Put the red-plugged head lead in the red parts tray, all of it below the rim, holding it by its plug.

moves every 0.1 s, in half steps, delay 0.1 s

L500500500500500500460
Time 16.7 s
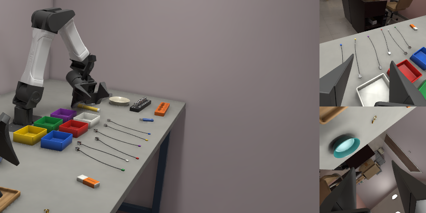C515 R439593430585548520510447585075 L457594605561538430424504435075

L502498497507504497460
L504498491515512493460
L507498480528524488478
L509498467543538481500
L512500455555552475500
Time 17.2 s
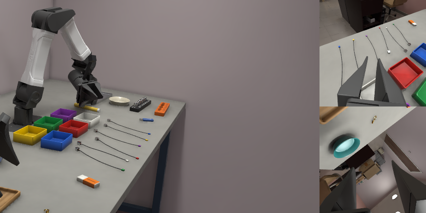C515 R439593430585548520510447585075 L458595602556541429419511443021

L517506448564562469500
L521508446569570465500
L523508450569572461500
L527506455566572458500
L533508460566574456500
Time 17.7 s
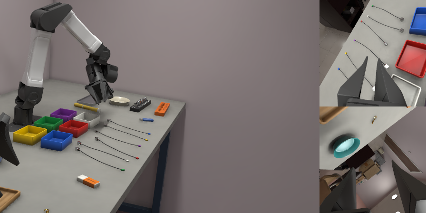C515 R439593430585548520510447585075 L461596591534563430411546497021

L540508460563574452500
L548508460563574449500
L554510458559572448500
L560514454555568450500
L565516450550566450500
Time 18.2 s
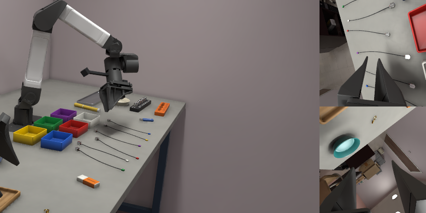C515 R439593430585548520510447585075 L469600582525581446447558562021

L568516445549566449500
L569520441546564449500
L566524434543560450500
L562532429542558451500
L559536424539556452500
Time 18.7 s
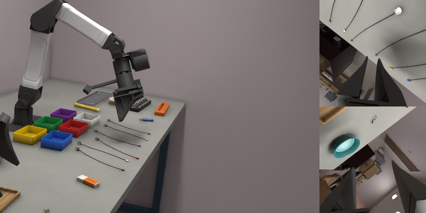C515 R439593430585548520510447585075 L482604569534585461503541591021

L552540416535552454500
L543538411533548457500
L537534413528542461500
L530528423523536465500
L520524441517526473500
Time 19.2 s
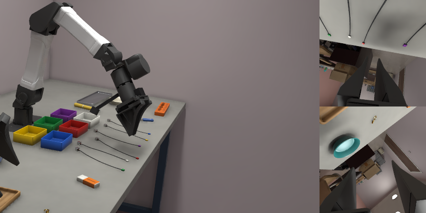C515 R439593430585548520510447585075 L493609551550579465545511589021

L510520458513518482500
L503516475507510490500
L501514488505506496500
hold
hold
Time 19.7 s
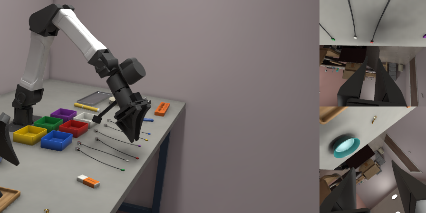C515 R439593430585548520510447585075 L495611544556575464554500584021

L500512497
L511514488500500500500
L523520477498500499500
L530528472496502499500
L528534471
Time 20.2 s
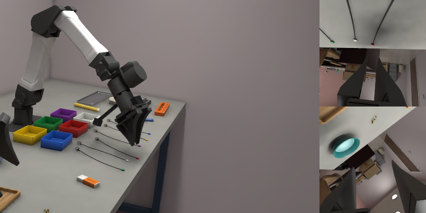C515 R439593430585548520510447585075 L496613542555575463555501584021

L518544478497502500500
L507550483498502503500
L503544490
L499536492
L493528495
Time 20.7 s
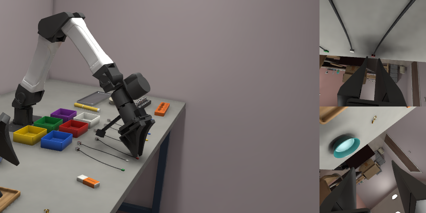C515 R439593430585548520510447585075 L499621539554575462556502583021

L492524497
hold
hold
L491520496499500504486
hold
hold
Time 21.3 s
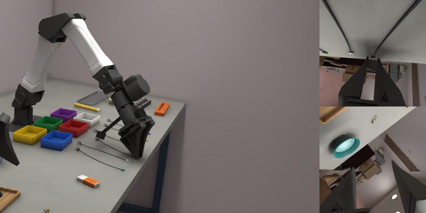C515 R439593430585548520510447585075 L500622539555574462555502583008

L490520497501502506497
hold
hold
L494502498500500503505
L501470498500498500500
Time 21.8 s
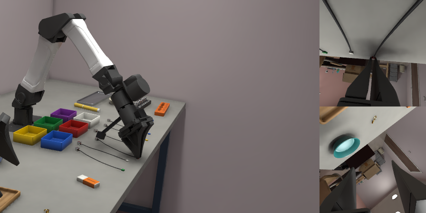C515 R439593430585548520510447585075 L500622539555574462555502583006

L499438502498498496500
L493404507497502493500
L480384515495504489500
L463380528492506487500
L448388546491506489500
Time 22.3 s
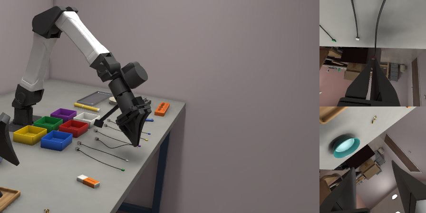C515 R439593430585548520510447585075 L496610541555574461556502583006

L427404569493504490500
L408422582495504494500
L394436587497504498500
L394444584496504499500
L401450577496504499500
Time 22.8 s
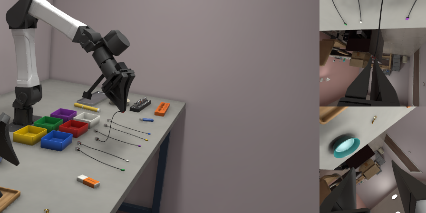C515 R439593430585548520510447585075 L482589557560566456558501581006

L418444564497504498500
L440428546498502496500
L460424528
L480424515498502499500
L483426510
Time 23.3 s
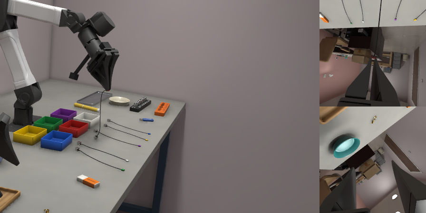C515 R439593430585548520510447585075 L468576568560565454559502581006

L478426511499504494500
L470436515499506494500
L459450523499506494500
L449472530500508497500
L439492535500508500500
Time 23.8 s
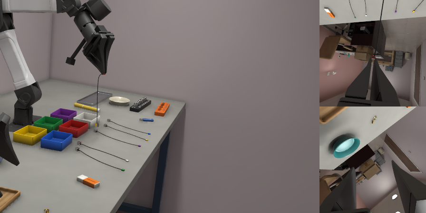C515 R439593430585548520510447585075 L463565571560564452561502579006

L435496537500510500500
L432494540498510499500
L434492542498510499500
L442490537500508497500
L454488531500508497500
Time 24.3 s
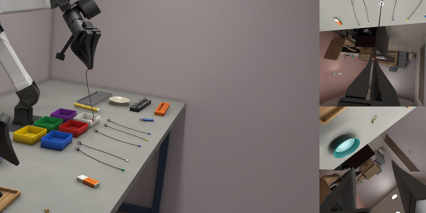C515 R439593430585548520510447585075 L450565580557565449566502576006

L465488522501508496500
L474490516500506497500
L485496511498504499500
L491498509
hold
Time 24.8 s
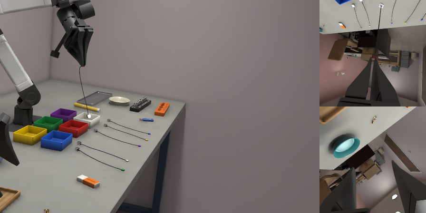C515 R439593430585548520510447585075 L443564585555564447568502573006

hold
hold
L501494498
hold
hold
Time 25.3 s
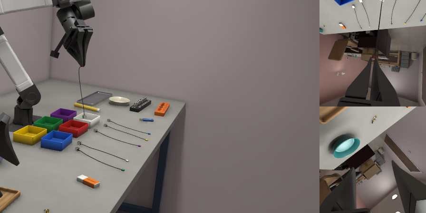C515 R439593430585548520510447585075 L443564586555565447568502573006

hold
hold
hold
hold
hold
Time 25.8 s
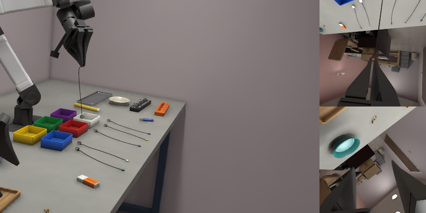C515 R439593430585548520510447585075 L443564586555565447568502573006

hold
hold
hold
hold
hold
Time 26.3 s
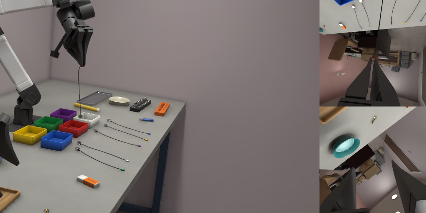C515 R439593430585548520510447585075 L443564586555565447568502573006

hold
hold
hold
hold
hold
